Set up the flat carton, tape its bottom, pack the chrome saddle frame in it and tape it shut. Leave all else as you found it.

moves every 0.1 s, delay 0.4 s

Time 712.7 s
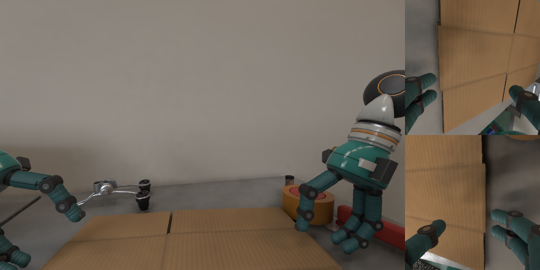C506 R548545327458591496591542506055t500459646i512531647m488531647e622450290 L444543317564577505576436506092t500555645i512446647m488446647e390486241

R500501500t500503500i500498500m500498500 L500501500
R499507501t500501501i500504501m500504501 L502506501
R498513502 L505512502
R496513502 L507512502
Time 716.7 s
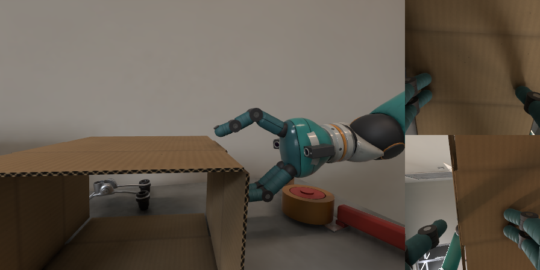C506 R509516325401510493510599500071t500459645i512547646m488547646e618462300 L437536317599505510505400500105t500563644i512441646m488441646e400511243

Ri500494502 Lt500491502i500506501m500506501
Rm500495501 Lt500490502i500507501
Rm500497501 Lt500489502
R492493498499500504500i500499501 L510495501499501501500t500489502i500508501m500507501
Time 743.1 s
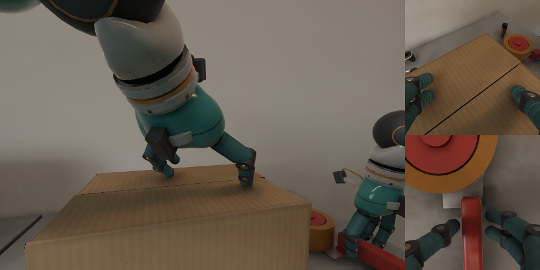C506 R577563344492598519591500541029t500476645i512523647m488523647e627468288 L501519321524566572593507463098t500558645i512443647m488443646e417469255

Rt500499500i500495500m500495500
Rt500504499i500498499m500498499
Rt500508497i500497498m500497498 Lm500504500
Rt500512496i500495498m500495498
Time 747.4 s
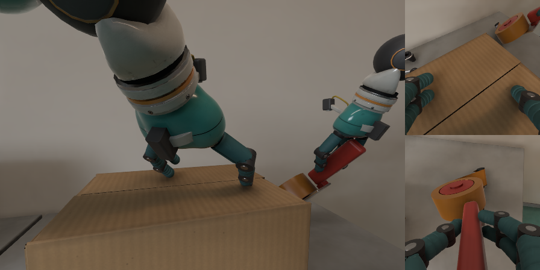C506 R569528360480587545591500541018t500481646i512515646m488518647e625447281 L502519321524565572593507463097t500558645i512443647m488443647e417469256

R506533487492500497500
R506533489492500497500
R504529493493500497500
R502525496494500497500
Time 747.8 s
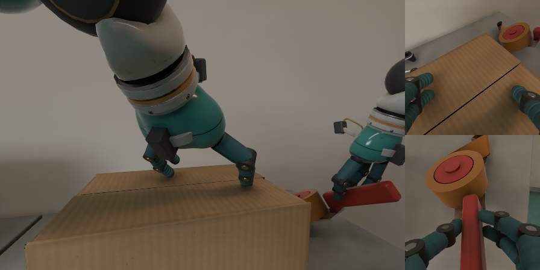C506 R574540351484592535591500541019t500481646i512515646m488519647e625449281 L502519321524565572593507463098t500558645i512443647m488443647e417469256

R501523498495500498500
R501521498496500498500t500507497m500495498
R500514499t500502500i500498500m500499500
Rt500498501i500499500m500501501
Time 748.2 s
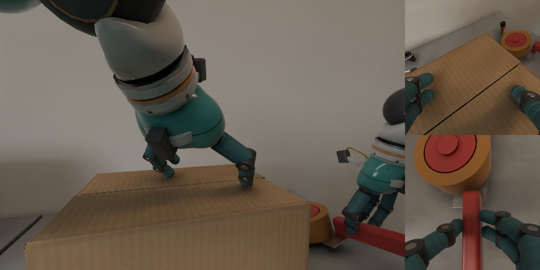C506 R576554345489596525591500541018t500481646i512517646m488517646e627459285 L501519320524566572593507463098t500558645i512443647m488443647e417469255

Rt500497501i500501500m500502501
R500503500t500496500i500502499m500503500 Lm500501500
Rt500495499i500503499m500505499 Lm500501500
Rt500488500i500513500m500512500 Lm500501500
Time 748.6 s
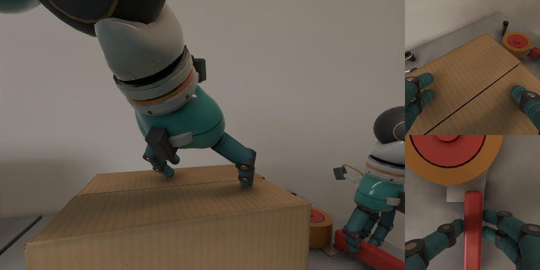C506 R576562345491598520591500541018t500483645i512519646m488517646e627467287 L501519321524566572593507463098t500558645i512443647m488443647e417469255

Rt500483500i500519500m500518500 Lm500500501
Ri500515500
Ri500508500
hold
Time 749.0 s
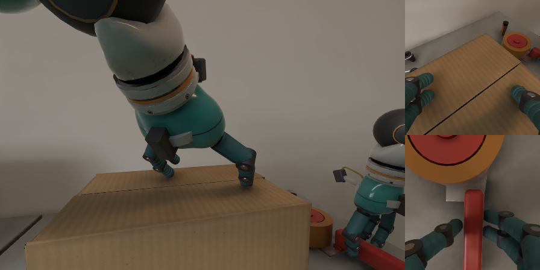C506 R576563344491598520591500541025t500478646i512521646m488520647e627467288 L502519320524566572593507463098t500558645i512443647m488443646e417469255

hold
R500498502t500497500i500503500m500503500
R496485511t500497500 Lm500500499
R492470520
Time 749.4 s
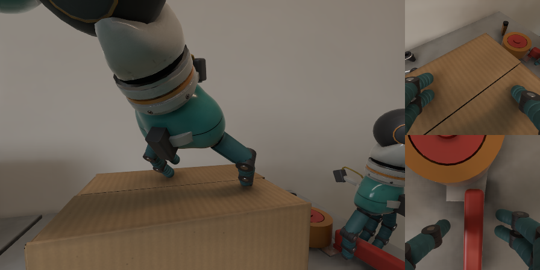C506 R576563344491598520591500541056t500463646i512537646m488536647e627467288 L502519320524566572593507463098t500558646i512443647m488443647e417469256

R490463524
R491463524
R490463525 Lt500504500m500500501
R491465523
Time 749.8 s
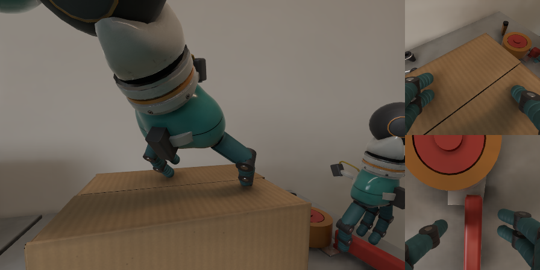C506 R575558347491598520591500541063t500459646i512540646m488540647e627467288 L502519320524566572593507463098t500558646i512443647m488443647e417469256

R494479514
R498493505
hold
hold
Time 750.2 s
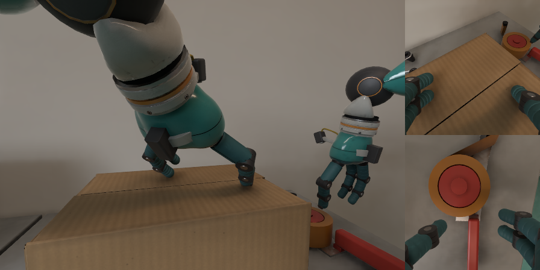C506 R572543356491598520591500541064t500459646i512540646m488540647e625467290 L502519321524566571592506462098t500558646i512443647m488443646e417469255

R506518489500502500500t500505500i500495500m500495500
R512534476500504500500
R514539471500505500500t500505500i500495500m500495500
R512535475500504500500t500501500i500499500m500499500
R508532484t500505499i500497500m500497500 Lt500505499
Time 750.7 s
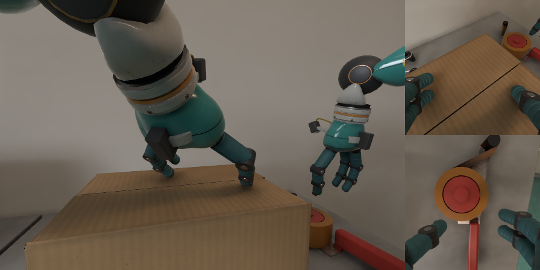C506 R570538359491598520591500541064t500459646i512540646m488540647e624468292 L502519320524566572593507463098t500558646i512443647m488443646e417469255

R504529493t500502500
R501527497t500503500
R500523500t500500501
R500514501
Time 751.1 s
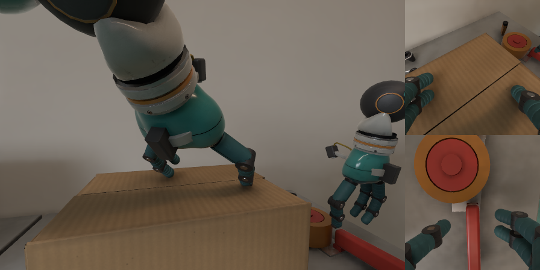C506 R575551349493598520593500536055t500464646i512536646m488535647e626464288 L502519321524566572593507463098t500558646i512443647m488443647e417469255

Rt500499500
Lm500499501
Rt500505499i500496500m500496500
Rt500505500i500495500m500495500
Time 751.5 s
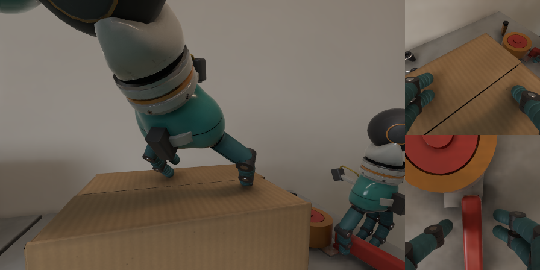C506 R576564346493598520594500535050t500467646i512534646m488533647e627470289 L501519320524566572593507463098t500558645i512443647m488443647e417469255

Rt500505500m500495500
Rt500505500i500495500m500495500 Lm500499500
Rt500505500i500495500m500495500
Rt500505500i500495500m500495500
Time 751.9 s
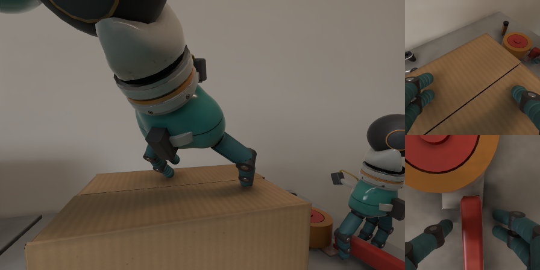C506 R576565346493598520594500535047t500468645i512532646m488532647e627471289 L501519321524566572593507463098t500558645i512443647m488443647e417469256

Rt500505500i500495500m500495500
Rt500505500i500495500m500495500
Rt500505500i500495500m500495500 Lm500499500
Rt500505500i500495500m500495500
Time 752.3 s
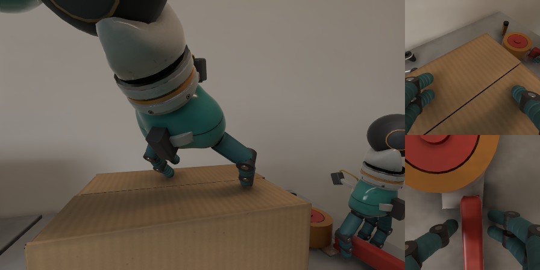C506 R576565346493598520594500535035t500474645i512526646m488526647e627471289 L502519320524566572593507463098t500558645i512443647m488443647e417469256

Rt500505500i500495500m500495500
Rt500499500i500495500m500495500
Rt500499500i500495500m500498500 Lt500504500
Rt500504498i500498499m500498499
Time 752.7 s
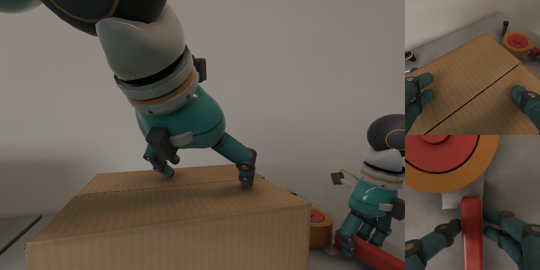C506 R576565346493598520594500535023t500480645i512520646m488520647e627471289 L502519320524566572593507463098t500558645i512443647m488443647e417469256

Rt500509497i500498498m500496498 Lm500499499
Rt500512496i500496498m500494498
Rt500510497i500495498
Ri500494498m500494498 Lm500499500
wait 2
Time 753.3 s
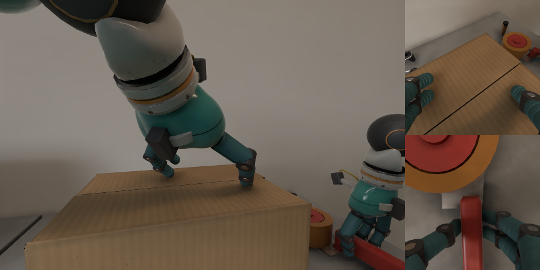C506 R576565346493598520594500535018t500482645i512517646m488517647e627471289 L502519320524566572593507463098t500558645i512443647m488443646e417469255

Lm500499501
R500498501
R500486502502500501500
R499473504504500502500
R498467506505501502500 Lt500505500
R497466507506501502500
R497466509507500503500i500497499m500493498
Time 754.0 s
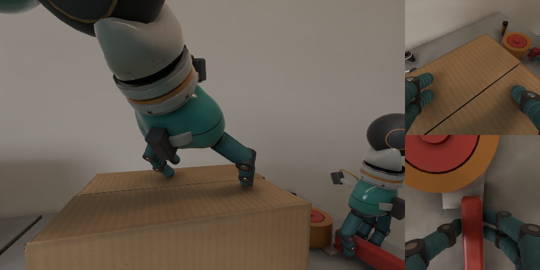C506 R576564346493598520594500535018t500482645i512517646m488517647e627471289 L502519320524566572593507463098t500558646i512443647m488443646e417469255

R497467511507500503500
R495469514507500503500
R494471518507500503500 Lt500505499
R494473520507500503500
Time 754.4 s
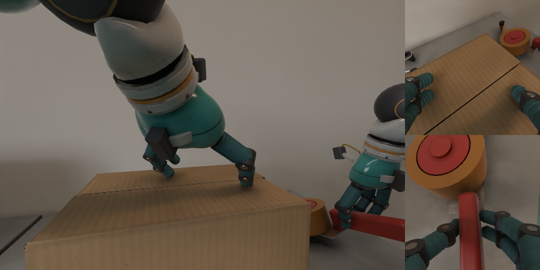C506 R575550349490595529594499534018t500481646i512516646m488518646e627460286 L502519320524566572593507463098t500558646i512443647m488443647e417469255

R493474522507500503500
R492475523507500504500
R491478524507500504500
R491480526508500503500
